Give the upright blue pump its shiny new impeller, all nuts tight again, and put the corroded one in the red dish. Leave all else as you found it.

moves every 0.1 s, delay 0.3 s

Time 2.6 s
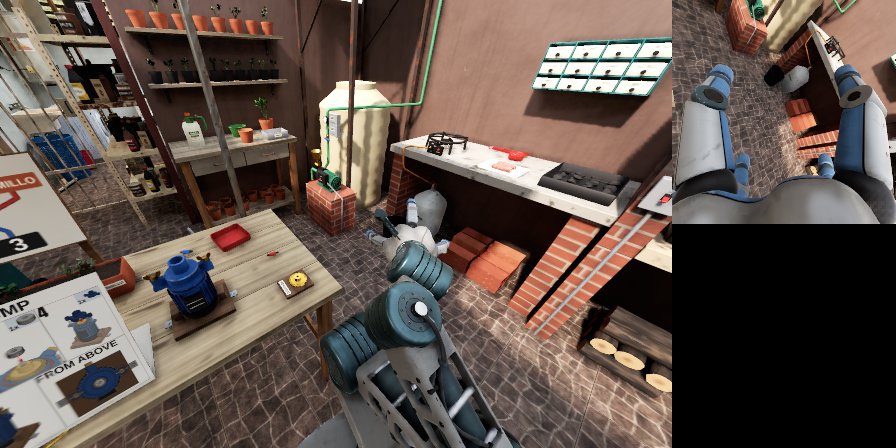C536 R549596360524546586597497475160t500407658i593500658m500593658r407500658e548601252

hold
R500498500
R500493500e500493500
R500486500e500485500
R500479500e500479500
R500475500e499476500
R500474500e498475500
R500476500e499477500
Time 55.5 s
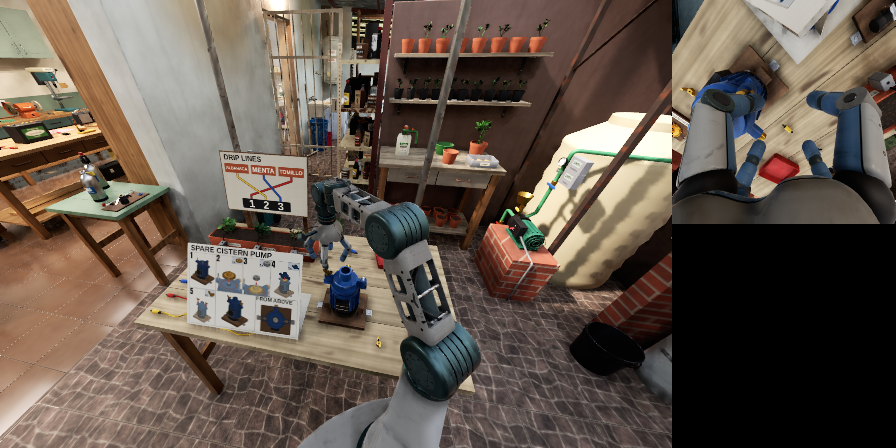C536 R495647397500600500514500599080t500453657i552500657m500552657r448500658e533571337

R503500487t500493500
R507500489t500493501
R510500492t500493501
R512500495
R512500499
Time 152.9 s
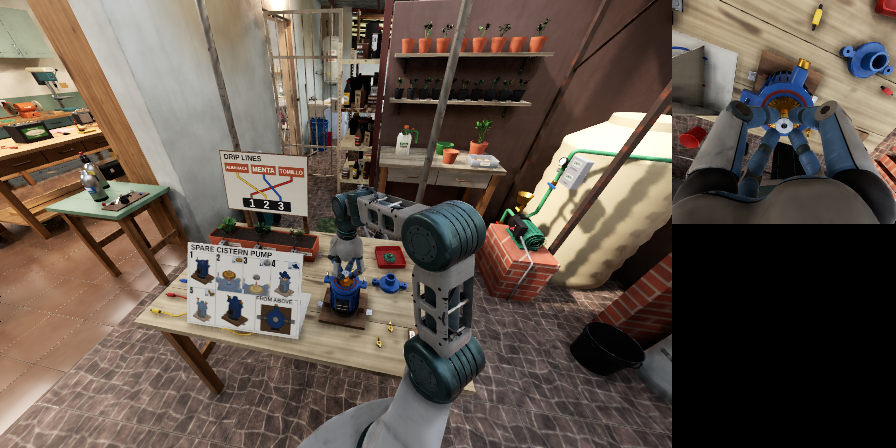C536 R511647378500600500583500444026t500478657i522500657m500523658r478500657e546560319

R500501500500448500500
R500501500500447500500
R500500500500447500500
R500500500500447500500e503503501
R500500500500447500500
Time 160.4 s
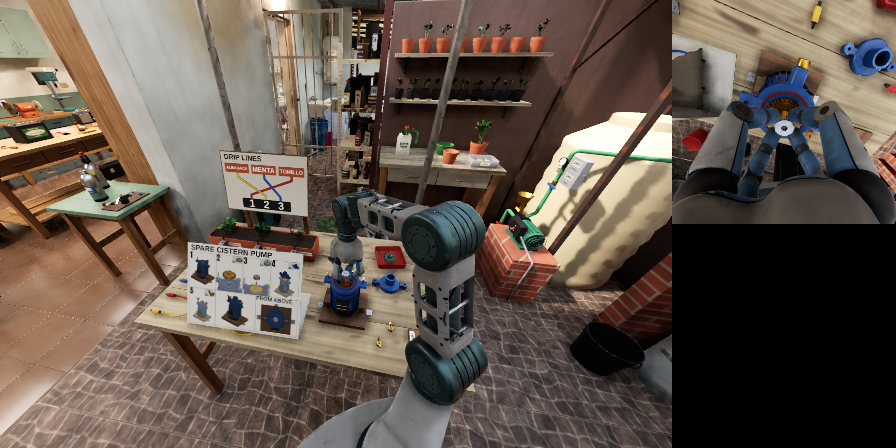C536 R511648378500600500581500441022t500480657i521500657m500520657r480500657e546560319

R500500500500465500500
R500500500500454500500t500499500m500502500r498500500
R500500500500449500500t500499500i501500500
R500500500500447500500r498500500
R500500500500447500500t500499501
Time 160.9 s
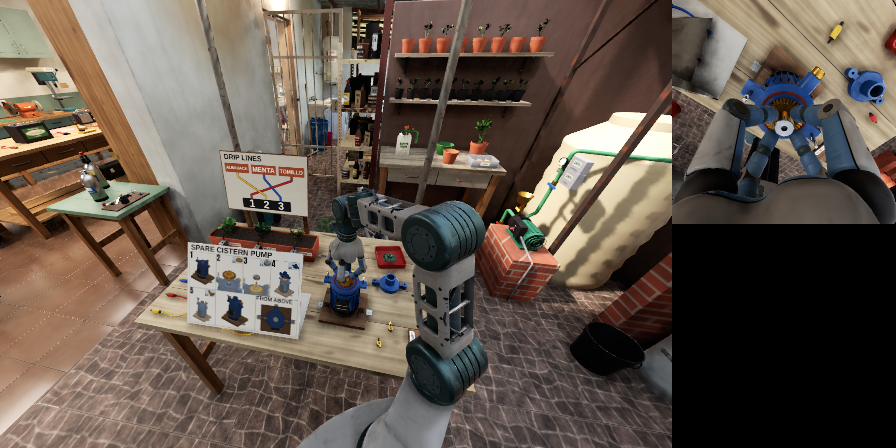C536 R511648378500600500598500478030t500476657i525500657m500525658r476500657e546560319

R500500500500447500500
R500500500500448500500e503503500
R500500500500448500500
R500500500500447500500
R499500500500447500500
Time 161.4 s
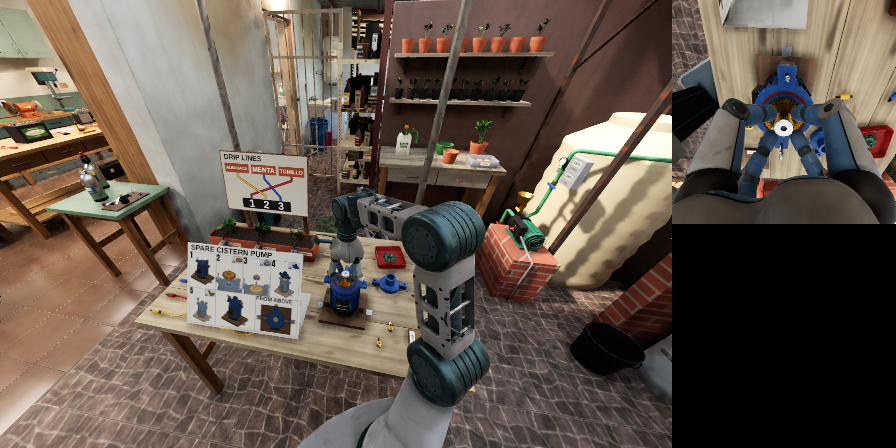C536 R511648378500600500573500569032t500474658i525500657m500526658r474500657e546561319

R500500500500447500500
R501500500500448500500
R500500500500448500500
R499500500500447500500
R500500500500447500500
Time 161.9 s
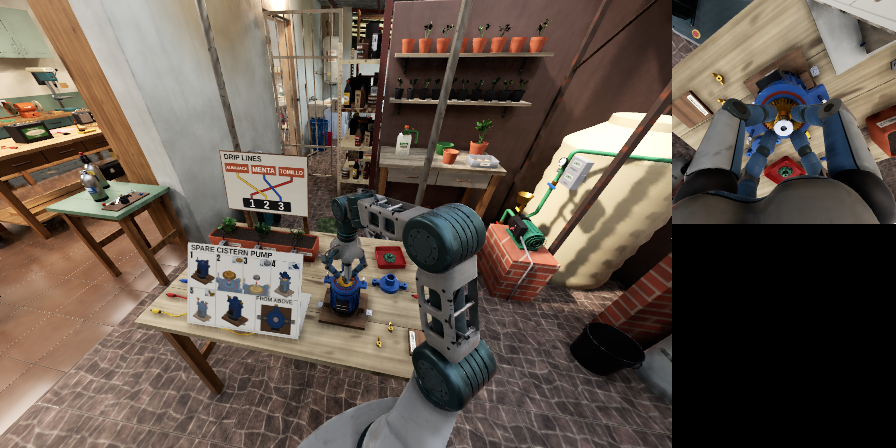C536 R511648378500600500483500599033t500474658i526500657m500526658r474500657e546562319

R500500500500448500500
R500500500500448500500e502504500
R500500500500447500500
R500499500500447500500
R499500500500447500500
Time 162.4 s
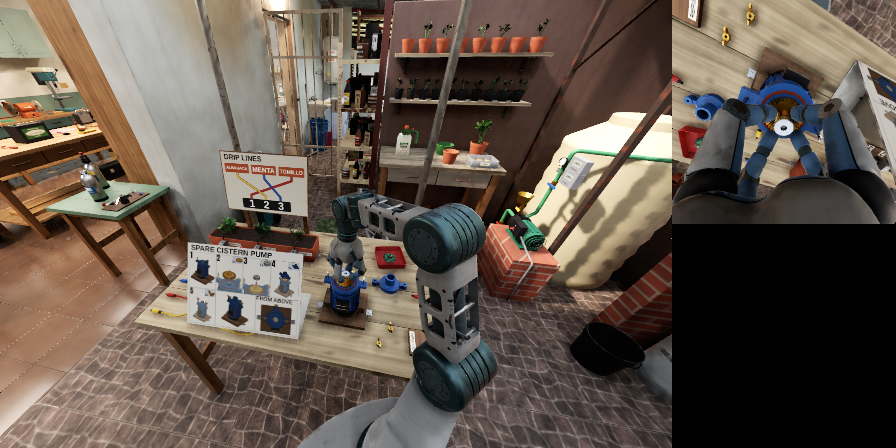C536 R511649378500600500409500542033t500474658i526500657m500526658r474500657e547562319

R500500500501447500500
R501500499501448500500
R500500499500448500500
R499500500500447500500
R500500501500447500500
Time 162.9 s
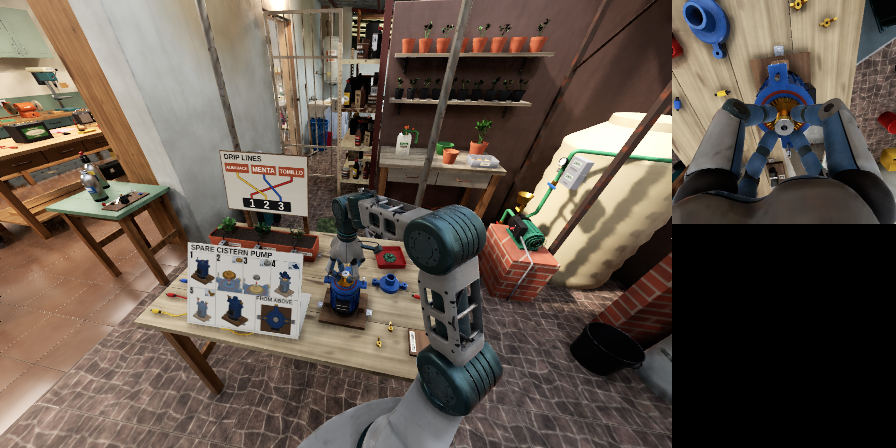C536 R511648378500600500415500447033t500474658i526500657m500526658r474500657e547562319

R500500500500449500500
R500500500500458500500
R500500500501470500500
R500499500501484500500
hold
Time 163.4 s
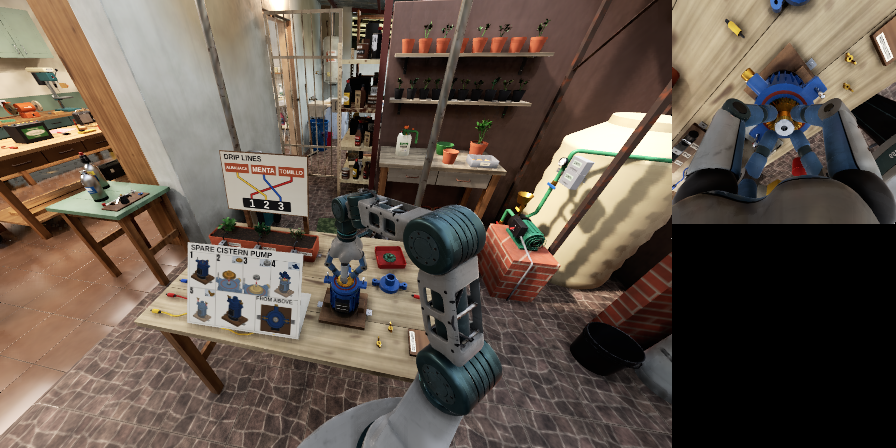C536 R511649378500600499494499400033t500474658i526500657m500526658r474500657e547562319

R500500500500499500500
hold
hold
R500500500500501500500t500506500i495500500m500495500r504500500
R500500500500502500500
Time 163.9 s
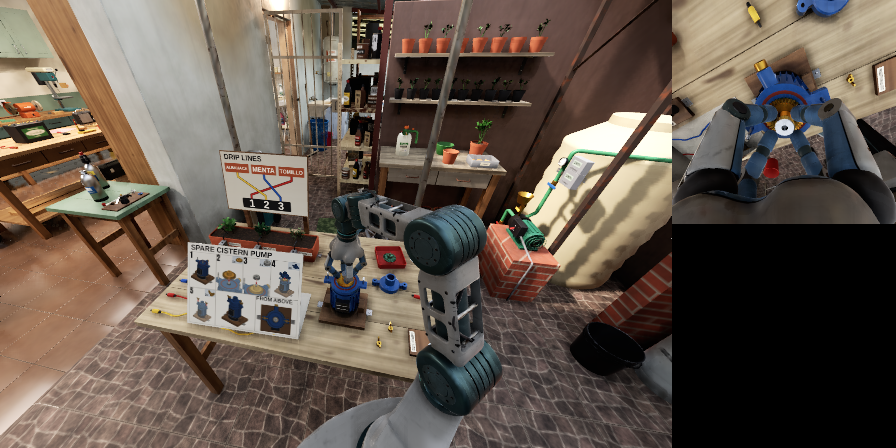C536 R511648378500600500515500401033t500474658i526500657m500526658r474500657e547562319

Rt500506500m500495500r504500500
R500500500500501500500t500506500i495500500m500495500r505500500
R500500500500502500500t500501499i500500499m500499500
R500500500500504500500r505500500
R500500499500510500500t500506497i493500497m500492497r505500498e501503500
R500500500500520500500t500511496i486500495m500486494r510500495
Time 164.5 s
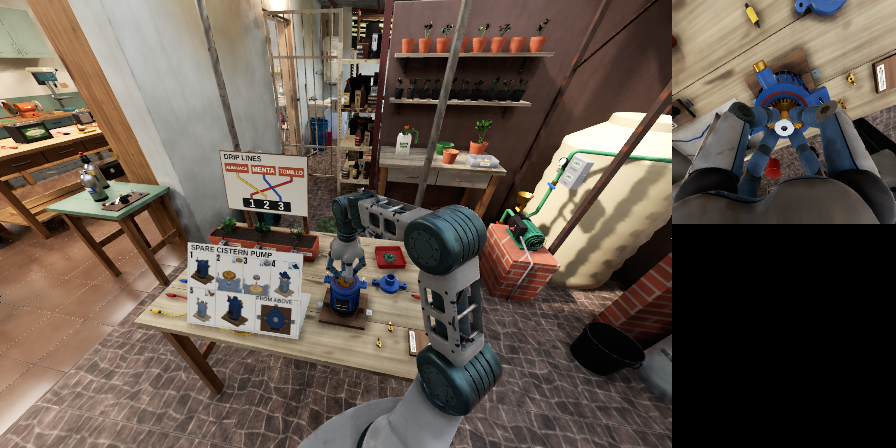C536 R511648378500600500513500401023t500480658i522500658m500521658r478500657e547562319

R501500500500534500500i485500494m500486493r510500494
R500500500500546500500t500511495m500486493r511500494
R500500499500551500500t500511495i485500493m500484492r513500493
R500500499500553500500t500512494i483500492m500483491r514500493
R500500500499553500500m500482491r515500492
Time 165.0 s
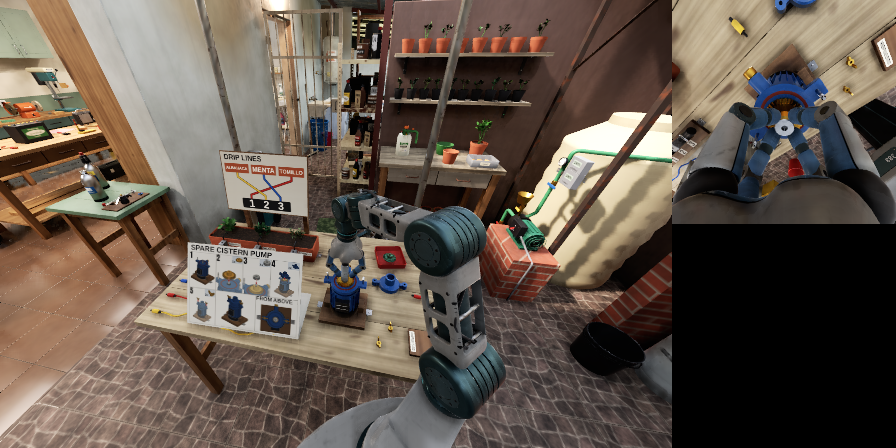C536 R511648378500600500482500402020t500481658i521500657m500520658r480500657e547563319

R499500500499553500500
R499500500500553500500e501502500
R499500499500552500500
R499500499500552500500
R499500500500553500500
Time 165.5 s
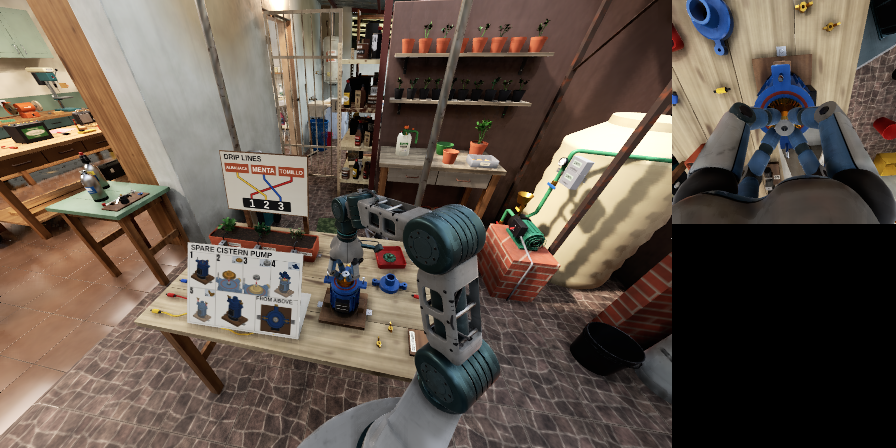C536 R511649378500600500409500459020t500481658i520500657m500520658r481500657e547562319

R499500500500553500500
R499500500500553501500
R499500500500552500500
R499500500500552500500
R499500500500553500500
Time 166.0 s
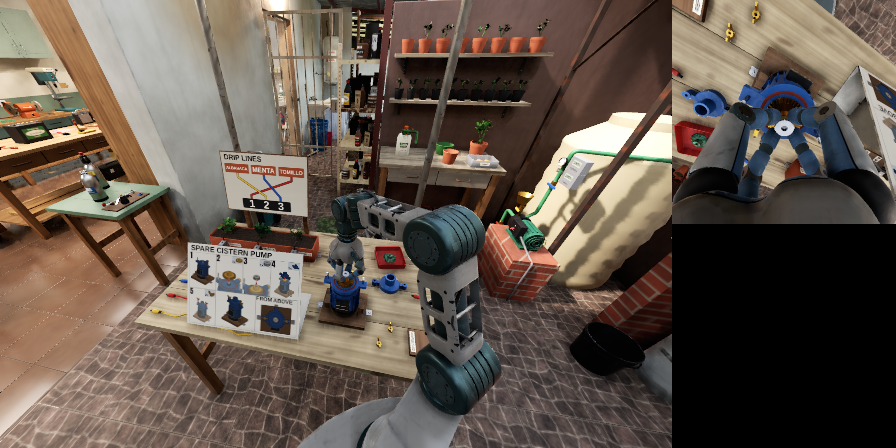C536 R511649378501600500415501553020t500481658i520500657m500520658r481500657e547562319

R499500500501553500500e501501498
R499500501501553500500
R499500501500553500500
R499500501500553500500
R499500501500553500500
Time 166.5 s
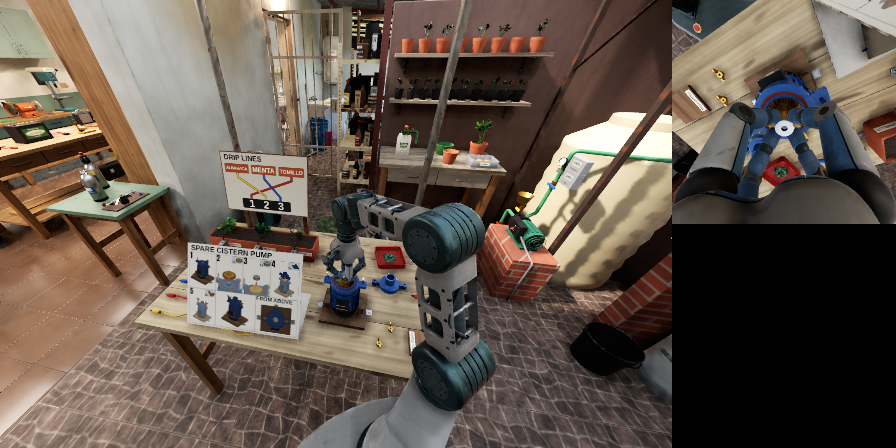C536 R511649378500600500497500600020t500481658i520500657m500520658r480500657e546562319

R500500501501553500500
R500500501501552500500
R500500501500553500500
R500500501500553500500e502501500
R500500500500553500500
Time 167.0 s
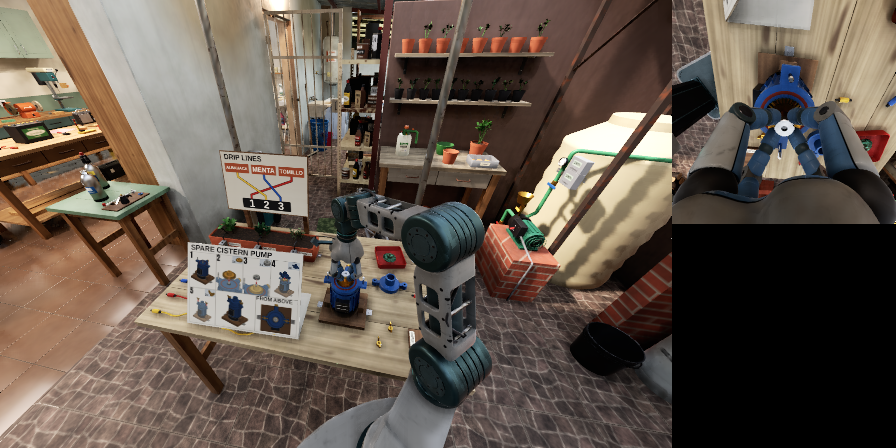C536 R511649378500600500581500558020t500481658i520500657m500520658r480500657e546561319

R500500500500551500500
R500500500500542500500
R500500500500531500500m501482491
R500500500500517500500m501482491
Rm501482491
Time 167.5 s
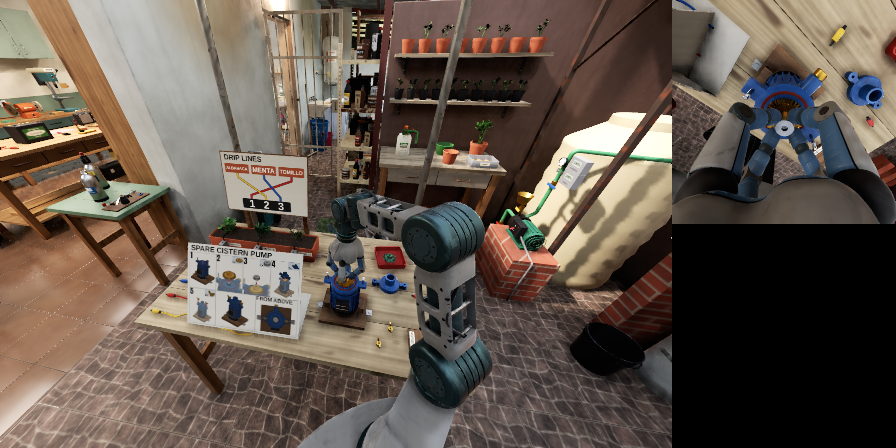C536 R511649378500600500594500466020t500482658i520500657m500520658r481500657e546561319

Rm501482491
Rm501482491
Rt500509496i487500494m501486493r511500495
Rt500503499i496500498m500495498r504500498
R500500500500499500500t500499500i501500500m500501500r499500500
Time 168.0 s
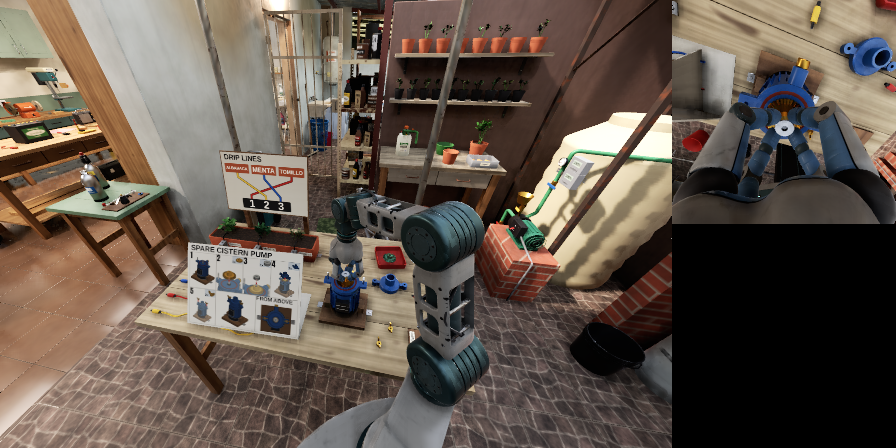C536 R511649378500600500580500440020t500482658i520500657m500520658r481500657e546561319

R500500500500498500500t500497500i503500500m500503500r497500500
R500500500500496500500t500495500i505500500m500505500r495500500
R500500500500489500500t500493500i506500500m500505500r493500500
R500500500500479500500t500495500i503500500m500503500r496500501
R500500500500466500500
R500500500500454500500
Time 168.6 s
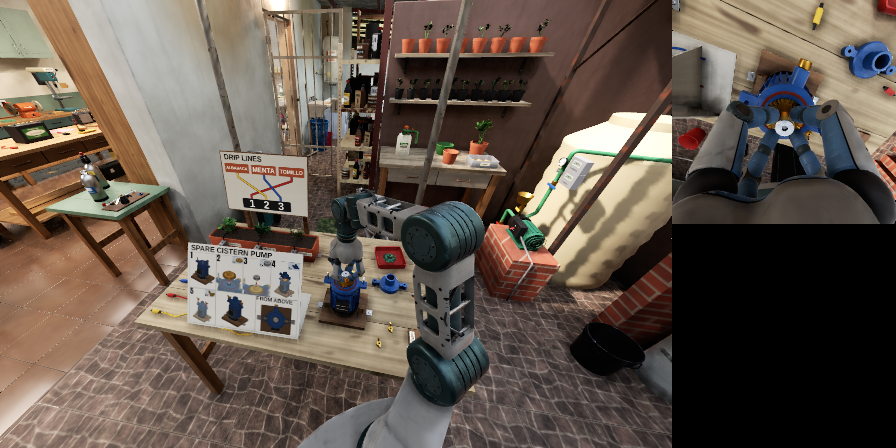C536 R511649378500600500583500445028t500477658i524500658m500524658r477500657e546561319

R500500500500448500500r501500500
R501500500500447500500t500501500
R501500500500448500500
R500500500500448500500e502504500
R499500500500447500500
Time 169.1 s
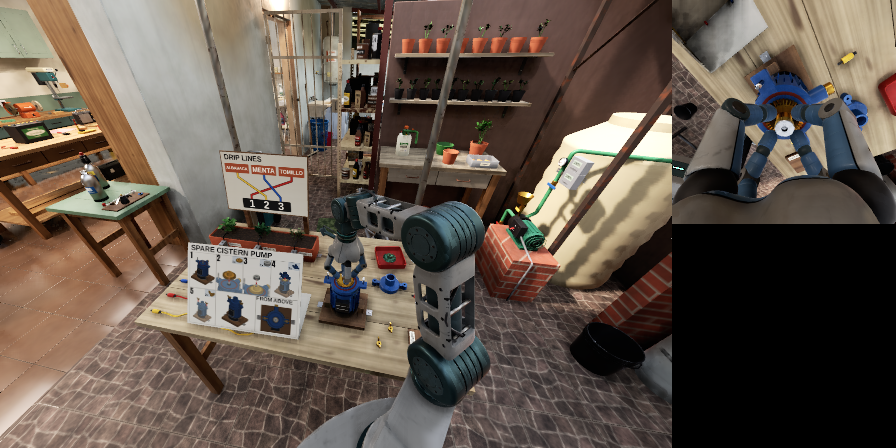C536 R511649378500600500599500517034t500473658i527500658m500526658r474500658e546561319

R500499500500447500500
R500499500500447500500
R500500500500447500500
R500500500500448500500
R500500500500448500500
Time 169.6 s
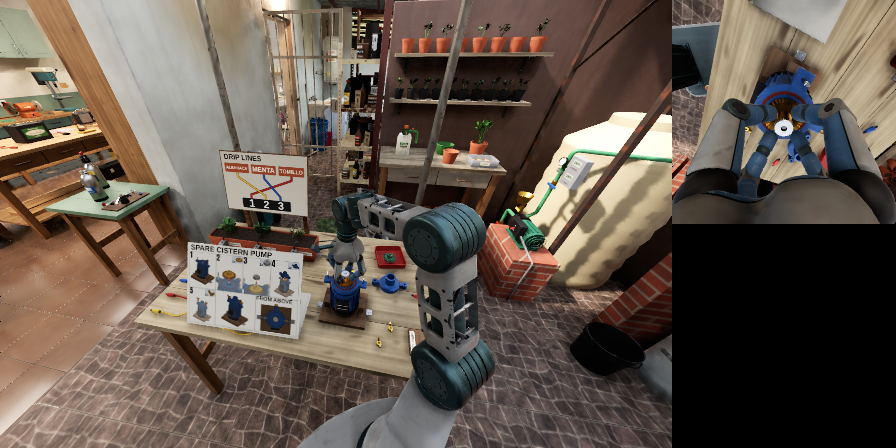C536 R511648378500600500541500591033t500474658i527500658m500526658r474500658e547561319

R500500500500447500500
R500500500500447500500
R500500500500447499500
R500500500500448499500
R499500500500448500500e502504500
